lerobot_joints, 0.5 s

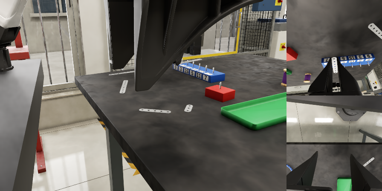R joints 13 -1 110 71 89 12, 279 -238 136, 0 2 -100, 0 100 2, 75. L joints 27 36 80 39 106 30, 506 99 61, 48 7 -87, -10 99 2, 12. Camera 216 -453 186, 32 89 -34, 94 -34 -2
{"right_j1.pos": 12.6, "right_j2.pos": -0.5, "right_j3.pos": 109.6, "right_j4.pos": 70.6, "right_j5.pos": 89.0, "right_j6.pos": 12.3, "right_grip.pos": 100, "left_j1.pos": 27.4, "left_j2.pos": 36.3, "left_j3.pos": 79.9, "left_j4.pos": 39.5, "left_j5.pos": 106.4, "left_j6.pos": 29.6, "left_grip.pos": 16}

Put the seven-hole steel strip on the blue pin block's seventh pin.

{"right_j1.pos": 12.6, "right_j2.pos": -0.5, "right_j3.pos": 109.6, "right_j4.pos": 70.6, "right_j5.pos": 89.0, "right_j6.pos": 12.3, "right_grip.pos": 100, "left_j1.pos": 27.3, "left_j2.pos": 50.8, "left_j3.pos": 56.2, "left_j4.pos": 47.6, "left_j5.pos": 107.2, "left_j6.pos": 29.9, "left_grip.pos": 9}
